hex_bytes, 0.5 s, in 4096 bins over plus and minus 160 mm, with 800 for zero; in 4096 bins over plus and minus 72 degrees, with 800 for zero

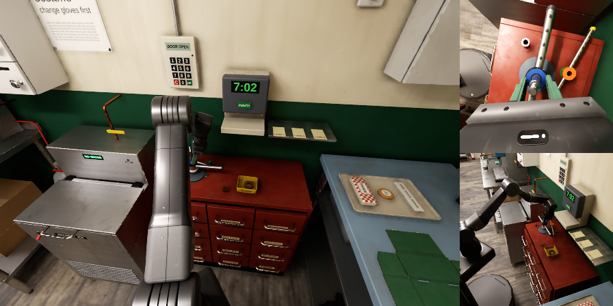R -191 648 776, -33 94 -6, -18 0 98, 38. Base. Camera 756, 0 62 79, 100 0 0

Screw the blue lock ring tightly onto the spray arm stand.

8257B38125DB7FFDEEBE0800800800
